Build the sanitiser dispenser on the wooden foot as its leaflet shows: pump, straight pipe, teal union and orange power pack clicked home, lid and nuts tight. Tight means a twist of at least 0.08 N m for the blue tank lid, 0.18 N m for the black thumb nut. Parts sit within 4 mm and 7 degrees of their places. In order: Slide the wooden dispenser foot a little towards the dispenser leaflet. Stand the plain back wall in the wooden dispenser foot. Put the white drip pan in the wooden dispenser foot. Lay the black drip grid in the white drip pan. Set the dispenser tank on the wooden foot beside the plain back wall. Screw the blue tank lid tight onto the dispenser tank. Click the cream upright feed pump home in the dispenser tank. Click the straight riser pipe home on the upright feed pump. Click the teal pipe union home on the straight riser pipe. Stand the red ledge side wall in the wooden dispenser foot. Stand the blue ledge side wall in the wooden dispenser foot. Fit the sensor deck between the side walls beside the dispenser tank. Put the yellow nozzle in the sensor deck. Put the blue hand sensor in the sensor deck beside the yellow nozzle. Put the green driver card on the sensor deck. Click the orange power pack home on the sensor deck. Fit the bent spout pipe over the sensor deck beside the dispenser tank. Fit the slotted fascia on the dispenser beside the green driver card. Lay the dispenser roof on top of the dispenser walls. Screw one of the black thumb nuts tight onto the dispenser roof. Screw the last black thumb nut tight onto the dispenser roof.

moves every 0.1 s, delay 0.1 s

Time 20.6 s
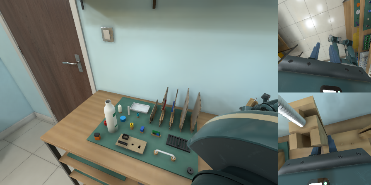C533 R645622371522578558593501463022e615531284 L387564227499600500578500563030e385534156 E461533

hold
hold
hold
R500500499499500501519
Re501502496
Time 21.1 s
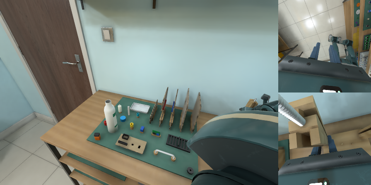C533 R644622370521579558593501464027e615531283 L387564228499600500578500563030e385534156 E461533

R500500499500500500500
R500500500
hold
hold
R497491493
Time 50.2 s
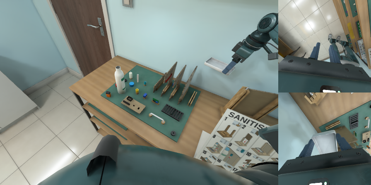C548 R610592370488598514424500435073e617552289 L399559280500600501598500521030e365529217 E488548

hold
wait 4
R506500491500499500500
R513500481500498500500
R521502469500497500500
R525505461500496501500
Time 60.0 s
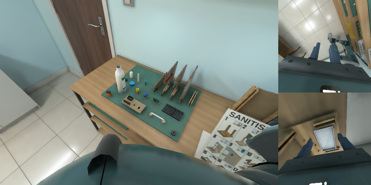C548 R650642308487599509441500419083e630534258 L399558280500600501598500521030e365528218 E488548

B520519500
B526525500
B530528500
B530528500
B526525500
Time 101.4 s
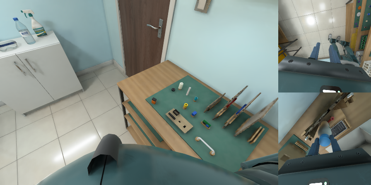C548 R692605258499600501512501401035e628534222 L399559280500600501598500521030e365528218 E488548

R500504500
R501501500
hold
hold
R500501500500500500500
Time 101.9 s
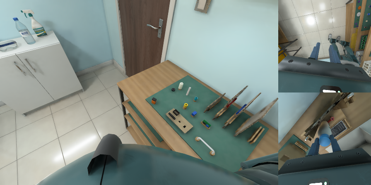C548 R692605258499600501512501401035e628534223 L399559280500600501598500521030e365529217 E488548

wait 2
R500502499500508500500
R500503499500518500500
R500503499499533500500
R500503500499545501500
R500503500499552501500
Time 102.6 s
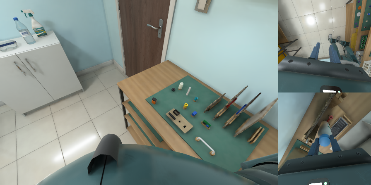C548 R692605258499600501477501403035e628533223 L399559280500600501598500521030e365528218 E488548

R500503500499553500500
R500503499499553500500
R500503499499554501500
R500503499499553501500e501494505
R500503500499553501500
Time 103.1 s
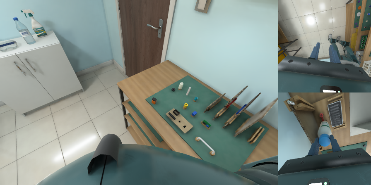C548 R692605258500600501407500464035e628531224 L399559280500600501598500521030e365529217 E488548

R500503500499554501500
R500503500499554501500
R500503499499553501500
R499503499499554501500
R499503499499553501500e500492506
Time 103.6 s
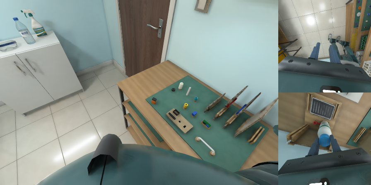C548 R692605258500600501418499558035e628528225 L399558280500600501598500521030e365528217 E488548

R500502500500554501500
R500502500500553501500
R500502500500553500500
R500502499500554500500
R500502499500553501500
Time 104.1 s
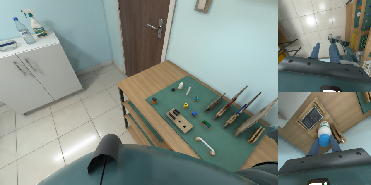C548 R692605258500600501502499600035e628524228 L399558280500600501598500521030e365528217 E488548

R500502500499554501500
R500502500499554500500e501492510
R500502499500553500500
R500502499500553500500
R500502500499554501500
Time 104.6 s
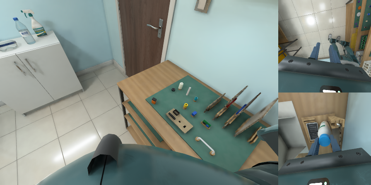C548 R692606257500600501590499545035e628521232 L399558280500600501598500521030e365528217 E488548

R500502500499553501500
R500501499499553500500
R500501499499554500500e500497505
R500501499499553501500
R500501500499548501500
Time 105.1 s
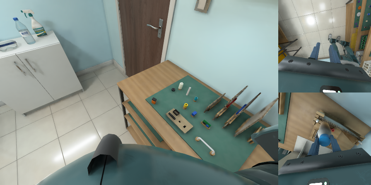C548 R692606257500600501591500458035e628519235 L399559280500600501598500521030e365528217 E488548

R500501500499531500500
R499501500500511500500
hold
hold
R500502500500492501510
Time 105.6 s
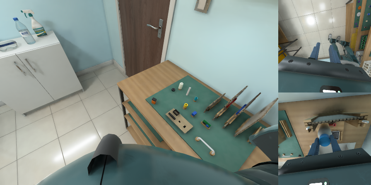C548 R692606258500600500570501428035e628518236 L399559280500600501598500521030e365529217 E488548

R500502500500482501508
R501502500500468500500
R500500500500455500500
R500500500500449500500
R500500500501447500500
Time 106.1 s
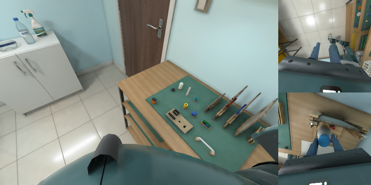C548 R692607257499600500597500474043e628520233 L399559280500600501598500521030e365529217 E488548

R500500500501447501500
R500500500500448500500
R500500500500448500500
R500500500500448500500e500504496
R501500501500447500500
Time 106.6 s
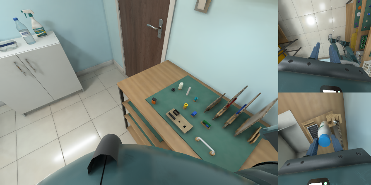C548 R692607257500600500575500566043e628524229 L399559280500600501598500521030e365529217 E488548

R500500501500447500500
R500500500500448501500
R500500499500447501500
R500500500500447500500
R500500500501448500500
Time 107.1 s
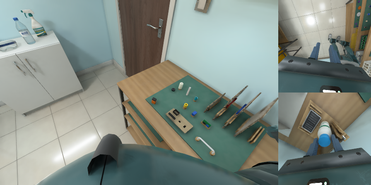C548 R692606257500600500487500599043e628527226 L399558280500600501598500521030e365528218 E488548

R500500500501448500500
R500500500500448500500
R500500501500448500500e500504498
R500500501500447500500
R500500500500447500500
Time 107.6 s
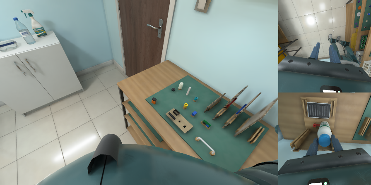C548 R692607257500600501410500545043e628530224 L399558280500600501598500521030e365528217 E488548

R500500500500448500500
R500500500500448500500
R500500500500448500500
R500500500500448500500
R500500500500451500500
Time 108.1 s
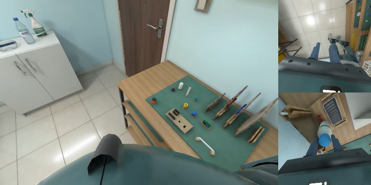C548 R692607257500600501418500442043e628534222 L399559280500600501598500521030e365528217 E488548

R500500500500470500500
R500500500500489500500
hold
R500500500500500500495
hold
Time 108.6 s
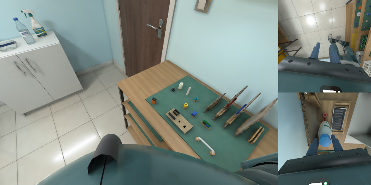C548 R692607257500600501437500422042e628534222 L399559280500600501598500521030e365529217 E488548

hold
R500500500500500500495
hold
R500500500500500500495
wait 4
R500500500500522500500e501494503
